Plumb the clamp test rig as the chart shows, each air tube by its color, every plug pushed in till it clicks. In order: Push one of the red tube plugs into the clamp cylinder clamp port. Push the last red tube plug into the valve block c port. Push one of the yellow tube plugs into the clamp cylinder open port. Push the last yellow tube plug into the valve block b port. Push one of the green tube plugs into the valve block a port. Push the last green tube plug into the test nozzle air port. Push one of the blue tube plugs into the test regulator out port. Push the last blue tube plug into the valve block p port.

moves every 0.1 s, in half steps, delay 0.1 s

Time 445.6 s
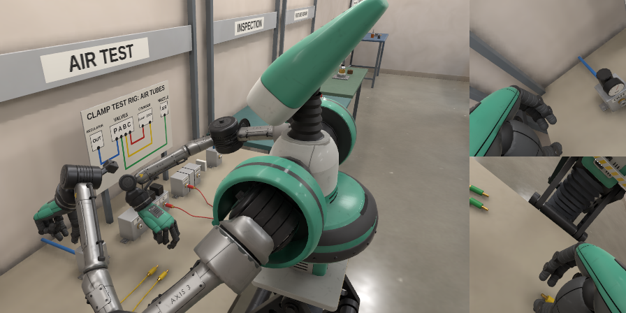C526 R448678457501600502586500449025t515527625i523567625m506566625r490540566l479539559e493604501 L400634416500600499591500459024t515473624i524434625m506434625r490459566l479461560e459624339

R492554424496534502500
R494550452
R495536474499506503500
R498518490499502503500
R500506496
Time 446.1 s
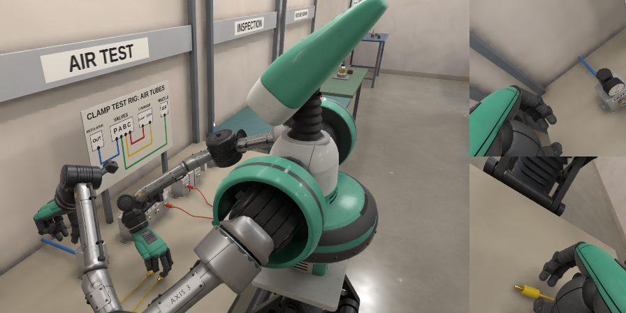C526 R446688446501600501577500436025t515527625i523567625m506566625r490540566l479539559e492610494 L400634416500600499591500459024t515473624i524434625m506434625r490459566l479461560e459624339

hold
hold
R503508501
R504518500
R504526500
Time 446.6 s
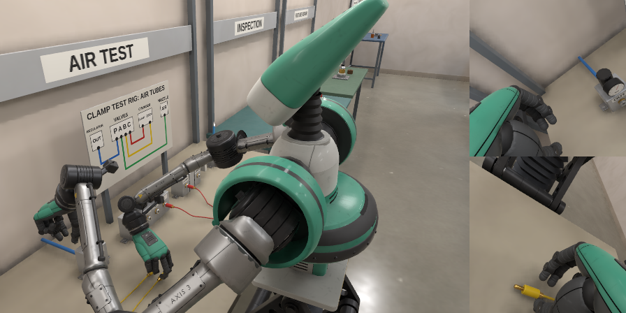C526 R447690446500600500577500436025t515527625i523567625m506566625r490540566l479539559e493611493 L400634416500600499591500459024t515473624i524434625m506434625r490459566l479461560e459624339

R502528499
R502522499
R502514499e506516493
R500506500
hold
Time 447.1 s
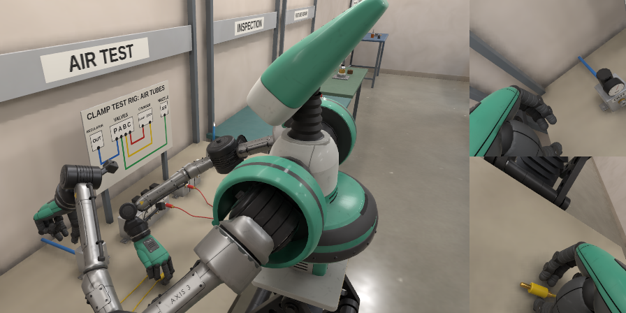C526 R447695445500600500577500436024t515527624i523567625m506566625r490540566l479539559e494615491 L400634416500600499591500459024t515473624i524434625m506434625r490459566l479461560e459624339

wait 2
Rt500503500i500498500m500498500
Rt500505500i500496500m500495500
hold
Rt500506500i500496500m500495500
Rt500507499i500496500m500495500
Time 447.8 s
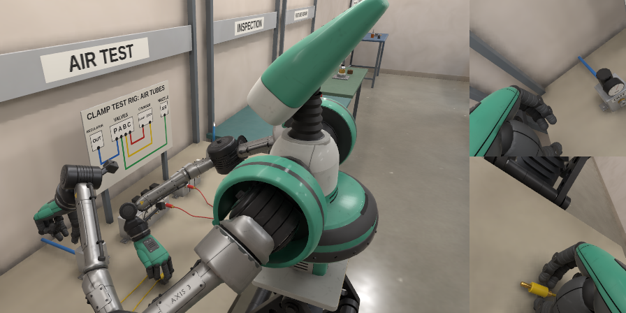C526 R447695445500600500577501436019t515529625i523563625m506562625r490540566l479539559e494615491 L400634416500600499591500459024t515473624i524434625m506434625r490459566l479461560e459624339

Ri500496500m500495500
Rt500507499i500496500m500495500
Ri500496500m500497500
Rt500501500i500496500m500501500
hold
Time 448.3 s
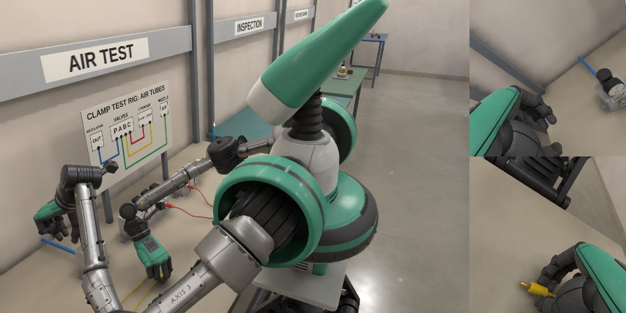C526 R447694445500600500577500436010t515533625i524558625m506557626r490540566l479539559e494615491 L400634416500600499591500459024t515473624i524434625m506434625r490459566l479461560e459624339

Rt501507498m500496498
Rt501512496i499496498m500493497r500500498l500500498
R501502502t501516495i499494497m500492497r500500497l501500497
R501490502
R502474505i499494498r500500497l501501497
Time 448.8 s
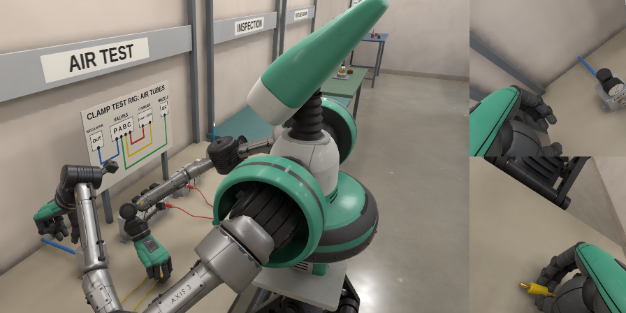C526 R447695445500600500577500436007t515534624i524557625m506555625r490540564l479539558e494615491 L400634416500600499591500459024t515473624i524434625m506434625r490459566l479461560e459624339

R505444511500496500500r500500497
R509426525500490500500
R520430555500480500500r500500497l500500498
R531450589499472498500
R539472612499464498500
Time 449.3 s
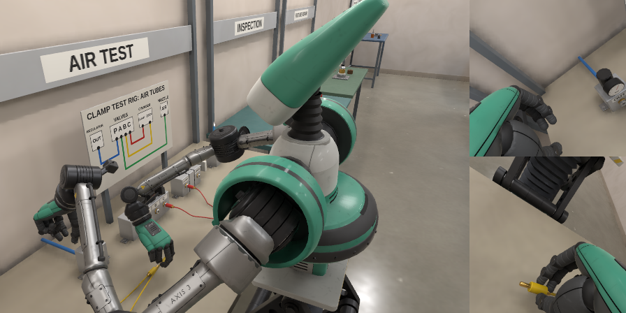C526 R450680453499600500583501444006t515535624i524558625m507555625r490540560l479540554e496606505 L400634416500600499591500459024t515473624i524434625m506434625r490459566l479461560e459624339

R542484619501460497500t501513496r500501498l500501498
R543490621502458499500
R542492619502456499500
R542492619501454497500r499501499l500501499
R543492621501452497500
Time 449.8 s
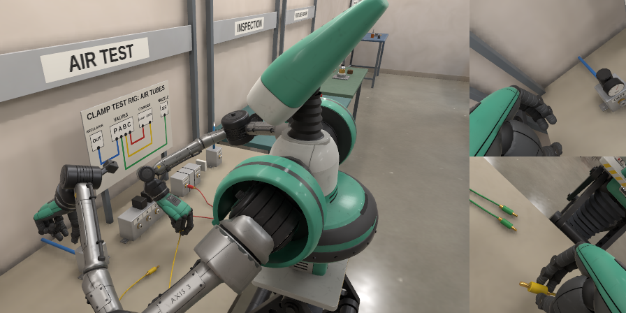C526 R461676484499600500597501478006t515535624i524558626m507555625r490541557l479541552e506601521 L400634416500600499591500459024t515473624i524434625m506434625r490459566l479461560e459624339

R543492621501450497500
R543492621502450499500r500501499
R542490619502450499500
R542490619502450499500
R545492620501450497500
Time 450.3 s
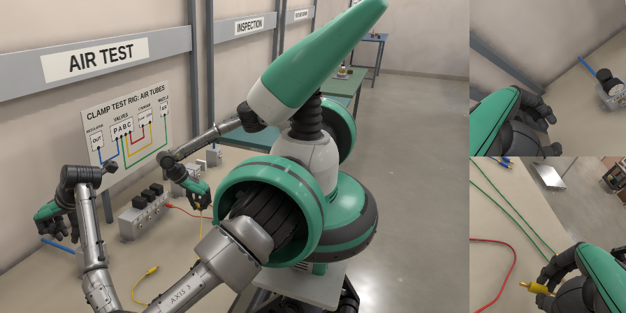C526 R472674514499600499598501521006t515535624i524558626m507555625r490542556l478542551e521594534 L400634416500600499591500459024t515473624i524434625m506434625r490459566l479461560e459624339

R543492621501450497500
R543496621502452499500e568474533
R543504621502454499500
R542514619502456499500
R542524617502460499500
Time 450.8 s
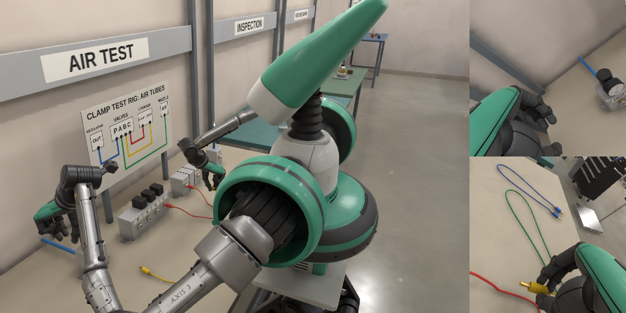C526 R483673545500600499580501560006t515535624i524558626m507555625r490542556l478542551e539589543 L400634416500600499591500459024t515473624i524434625m506434625r490459566l479461560e459624339

R540530618502464499500
R534534614502468499500
R504536597503476501500
R474538573503484501500
R461530546
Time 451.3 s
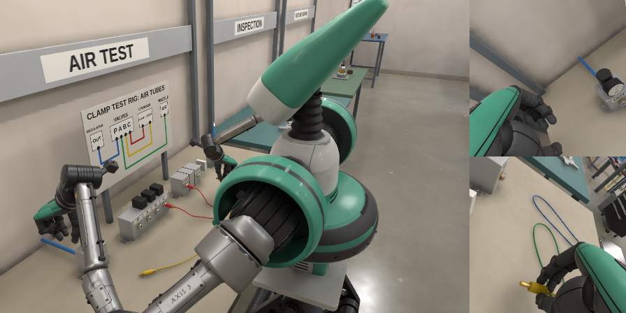C526 R489682572500600499561501579006t515535624i524558626m507555625r490543556l478542551e545592544 L401634416500600499591500459024t515473624i524434625m506434625r490459566l479461560e459624339

R469518523
R483508510
hold
hold
hold
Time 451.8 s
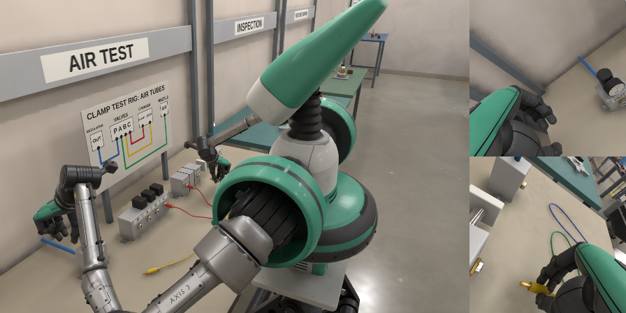C526 R483685577500600500560500580006t515535624i524558626m507555625r490543556l478542551e540593543 L400634416500600499591500459024t515473624i524434625m506434625r490459566l479461560e459624339

hold
hold
hold
hold
hold
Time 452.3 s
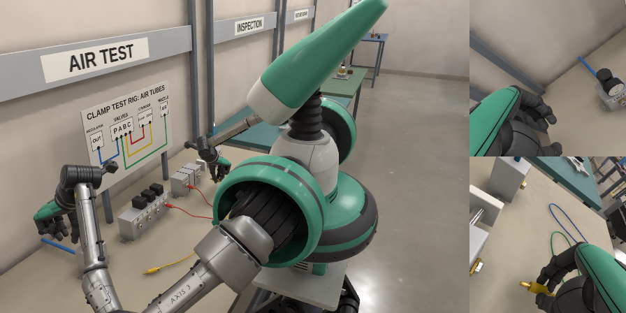C526 R483685577500600500560500580006t515535624i524558626m507555625r490543556l478542551e540593543 L400634416500600499591500459024t515473624i524434625m506434625r490459566l479461560e459624339

hold
hold
R488500503
R475498509
R465498514501500502500
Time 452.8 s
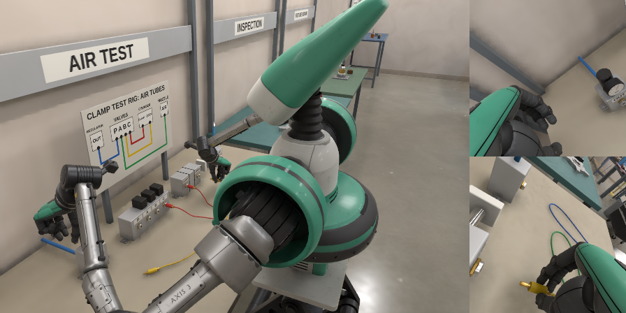C526 R482685577500600500560500580006t515535624i524558626m507555625r490543556l478542551e538594542 L401634416500600499591500459024t515473624i524434625m506434625r490459566l479461560e459624339

R462498517
R463500516
R469498514
R474498511
R482498508
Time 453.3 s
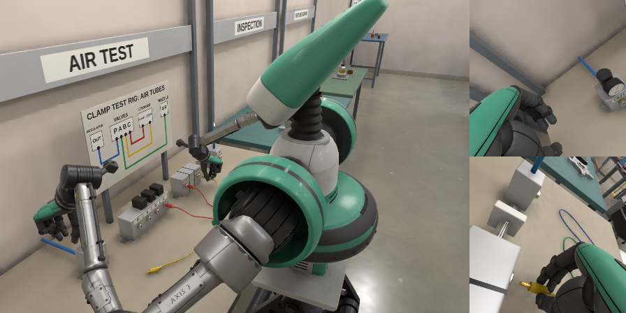C526 R474685581499600500560501580006t515535624i524558626m507555625r490543556l478542551e531596539 L400634416500600499591500459024t515473624i524434625m506434625r490459566l479461560e459624339

R489500505
R493500503
hold
hold
hold
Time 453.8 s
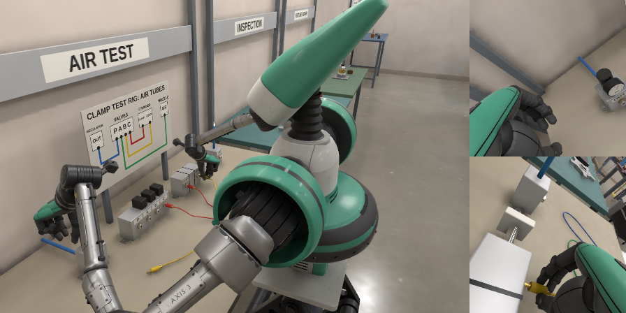C526 R471685583499600500560500580006t515535624i524558626m507555625r490543556l478542551e527597538 L400634416500600499591500459024t515473624i524434625m506434625r490459566l479461560e459624339

R495498502
R491498504
R486500504
R483498506
R478498505
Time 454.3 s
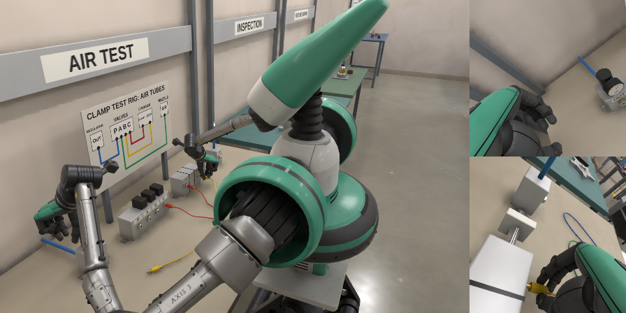C526 R470685583499600500560500580006t515536624i524558626m507555625r490543556l478542551e526598537 L401634416500600499591500459024t515473624i524434625m506434625r490459566l479461560e459624339

R476498504
R475498503501500502500
R473498503
R477498502
hold
